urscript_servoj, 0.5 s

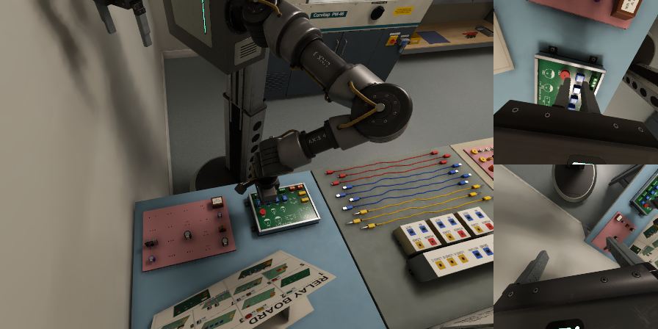R joints 161 -12 -126 107 -14 52 -157, 355 61 513, 0 0 -100, -34 94 0, 110. L joints 55 86 -100 125 -52 -26 -88, 235 481 89, 0 0 -100, -47 -88 0, 21. Torso joints 922. Camera 560 717 813, -43 -42 -80, -74 67 5
servoj([2.8053, -0.2104, -2.1967, 1.8607, -0.2491, 0.9004, -2.7329]) # right
rq_move(0) # right
servoj([0.9582, 1.4967, -1.7499, 2.1892, -0.9029, -0.4590, -1.5281]) # left
rq_move(207) # left
set_torso([0.922])

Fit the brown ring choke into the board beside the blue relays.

servoj([2.8054, -0.2101, -2.1955, 1.8632, -0.2489, 0.8984, -2.7313]) # right
servoj([1.1157, 1.2372, -1.7042, 1.9502, -1.0864, -0.3352, -1.4226]) # left
